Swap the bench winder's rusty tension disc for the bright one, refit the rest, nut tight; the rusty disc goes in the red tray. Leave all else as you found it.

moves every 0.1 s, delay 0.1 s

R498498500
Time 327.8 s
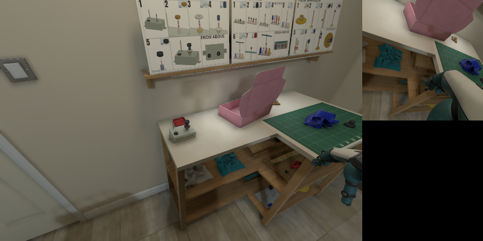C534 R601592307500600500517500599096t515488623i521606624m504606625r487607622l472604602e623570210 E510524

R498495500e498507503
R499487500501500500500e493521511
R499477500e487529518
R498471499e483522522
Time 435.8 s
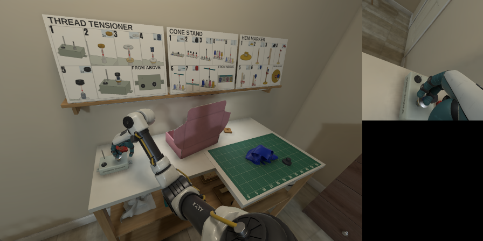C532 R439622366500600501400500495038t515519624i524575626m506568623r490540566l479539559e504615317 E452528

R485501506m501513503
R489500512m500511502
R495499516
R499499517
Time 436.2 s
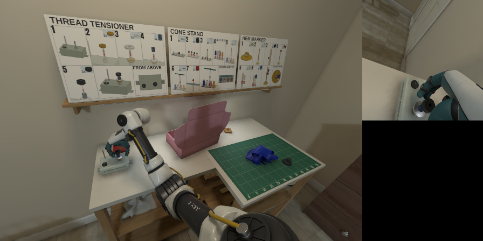C532 R434623369500600500400500494045t515519624i524575626m508582626r490540566l479539559e499612316 E452528

R501498515m499497500
R502497515m499495500
R506498515i498494499m499494499
R511498513i497491499m499495499
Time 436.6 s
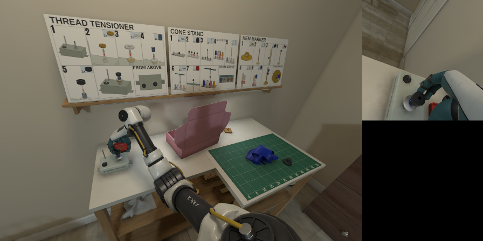C532 R434623375500600500400500494047t515519624i526582626m507579626r490540566l479539559e497608319 E452528

R515498507i497489499
R517498500i499487499
R514498491i500489499
R510498486
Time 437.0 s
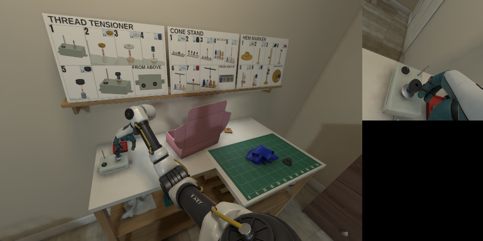C532 R439623377500600500400500495040t515518624i522573625m506576625r490540566l479539559e501607321 E452528

R505499484i501502500
R502499483i501505501
R500499482i501505501
R498500481
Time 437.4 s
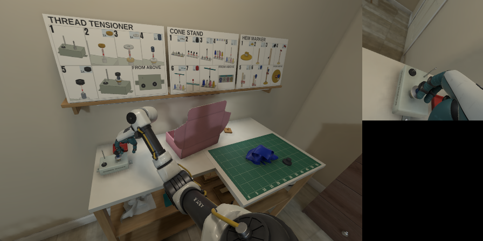C532 R441622372500600501400500495039t515519624i523573625m505573625r490540566l479539559e505611319 E452528

R493501481
R489501484i500501500m502507502
R485501490m502510503
R484502497m502512503
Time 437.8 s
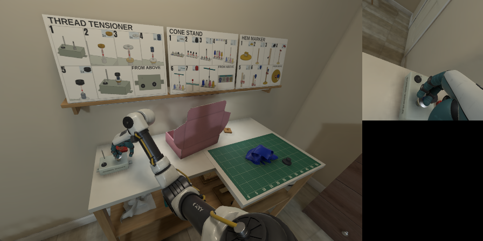C532 R439622366500600501400500495037t515519624i524575626m506568623r490540566l479539559e504615317 E452528

R485501505m501514503
R489501512m500512502
R494499517m499508501
R496499514m498502500
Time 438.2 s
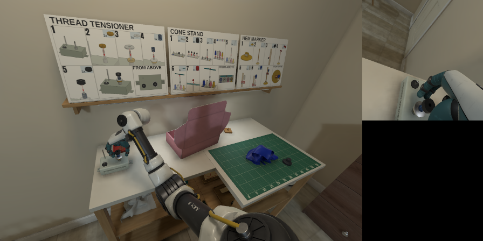C532 R434623369500600500400500494045t515519624i524575626m508582626r490540566l479539559e499612316 E452528

R490497506m498498500
R486497500m499494500
R489498498m500493499
hold
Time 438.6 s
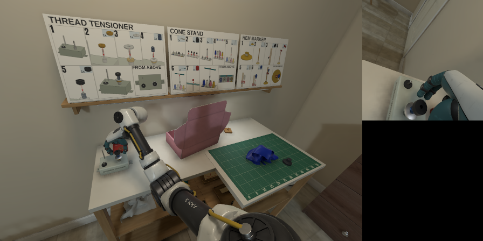C532 R430623371500600500400500494044t515518624i524576626m506579626r490540566l479539559e494608317 E452528

hold
R501498498
hold
R500498499
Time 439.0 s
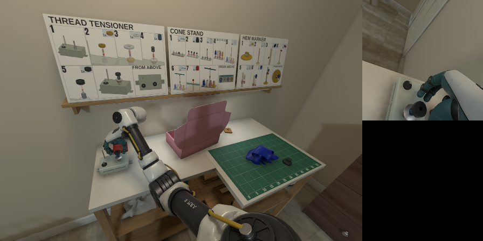C532 R430623371500600500400500495042t515518624i524576626m507576625r490540566l479539559e494608316 E452528

R502498510
R506498523
R514498520
R521498507
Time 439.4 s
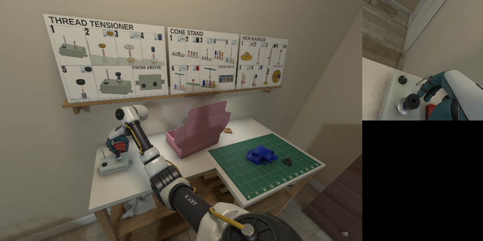C532 R431623377500600500400500495042t515518624i524576626m507576625r490540566l479539559e494605319 E452528

R521498497
R518498495
R513499492
R510499488i501497500
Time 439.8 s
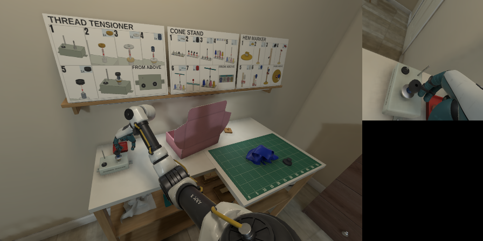C532 R439623378500600500400500495043t515518624i523578626m507576625r490540566l479539559e501607321 E452528

R506499484i502497500
R502499482i502500500
R500499481
R499500482i501503500
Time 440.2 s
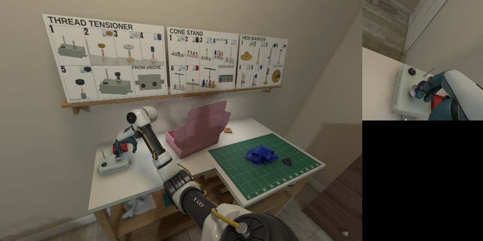C532 R441623373500600501400500495040t515519624i524573625m506574625r490540566l479539559e505611320 E452528

R496501482i500502500
R493501483m501506502
R488501486i499500500m501508502
R485502490m501510503
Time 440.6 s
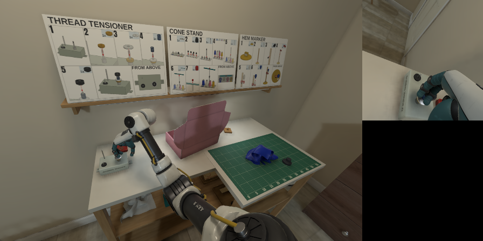C532 R440622367500600501400500495038t515519624i524575625m506569623r490540566l479539559e505614317 E452528

R480502493m501512503
R478501496m500513503
R480499507m500508501
R485498520m499498500
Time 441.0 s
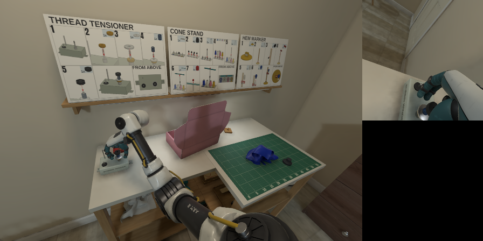C532 R433623365500600500400500494044t515519624i524575625m507580626r490540566l479539559e498614314 E452528

R492497519m499495499
hold
R500498500m500497499
hold
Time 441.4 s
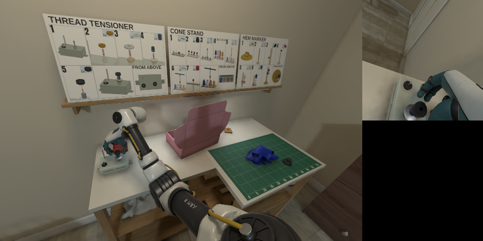C532 R430623371500600500400500494042t515519624i524575625m506576625r490540566l479539559e494608316 E452528

hold
Rt500505500i500495500m500495500
R500498499
Ri500495500m500495500
Rt500504500i500495500m500495500
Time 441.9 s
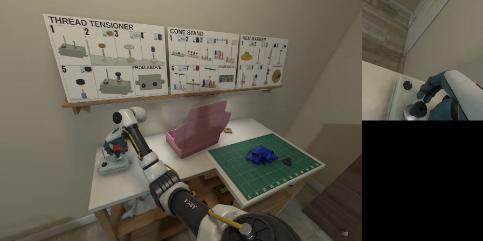C532 R430623371500600500400500495035t515522624i524572625m506572625r490540566l479539559e494608316 E452528

Rt500504500i500495500m500495500
Rt500504500i500495500m500495500
Rt500505500i500495500m500495500
Rt500505500i500495500m500495500
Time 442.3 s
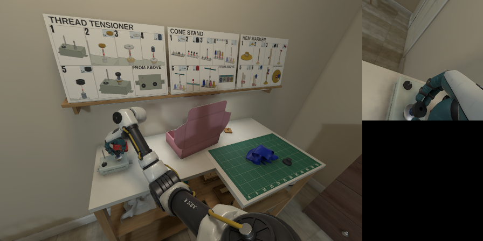C532 R430623371500600500400500495025t515526624i524566625m506566625r490540566l479539559e494608316 E452528

Rt500505500i500499500m500495500
Rt501509497i499495498m500496498l500501499
Rt502520493i498490496m500491495r500501498l500501498
Rt503525490i498487495m499489494r500500497l501500497
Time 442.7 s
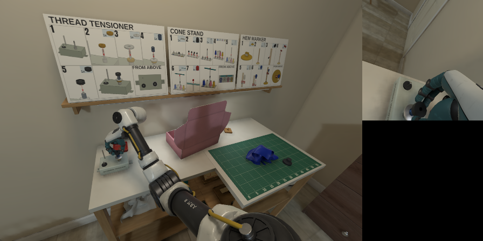C532 R430623371500600500400500495020t515529625i524564625m506564626r490540565l479539559e494608316 E452528

R500498499500506500500t502521493i499489497m499491496l501500497
R500498499500520500500r500500497
R500498498501532500500m500491496r500500497l500500498
R500498498501538500500t502522492i497488496m500490496l500500498
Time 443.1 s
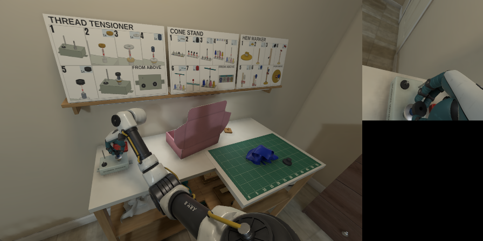C532 R430623371500600500401500512018t515530624i525563625m506563625r491540562l479539556e494610315 E452528

R500498499500539500500t503524491i497487495m500489495r500500497l500500498
R500498499500539500500t504527490i497486495m500488495l500501498
R500498499501539500500t504529488i498485494m500487494r499501497l500501498
R500497499501539500500l500501498
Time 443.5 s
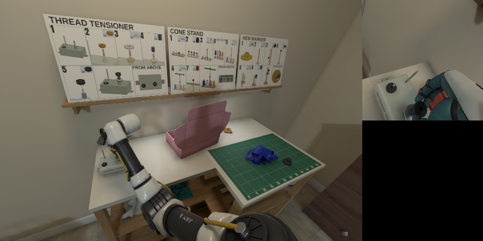C532 R430623371500600500422500563018t515530624i524563625m506563625r491540559l479540553e490617305 E452528

R500497499500538499500i498485495
R499497499500539499500r500501499l500501499
R499497499501539499500
R500497499501538499500
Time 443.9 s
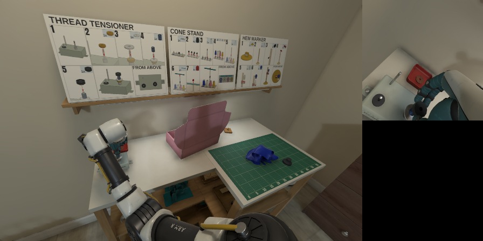C532 R430623371500600500467500594017t514530624i525562625m507563625r490541557l478541551e481616296 E452528

R500497499500538500500t506529488r500502499
R500497500500539500500
R500497500500539499500
R500497499500539499500
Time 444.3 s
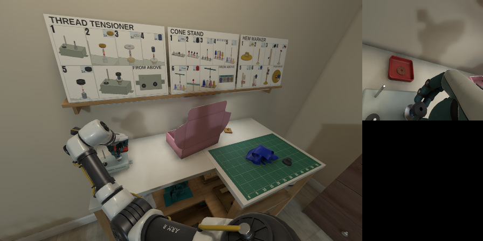C532 R430623372500600500520500598017t513530624i525562625m507563625r490543556l478541551e474611293 E452528

R500497499500539500500
R500497499500539500500
R501497499500534500500t509529488i496487495m499486494
R501497499500520500500
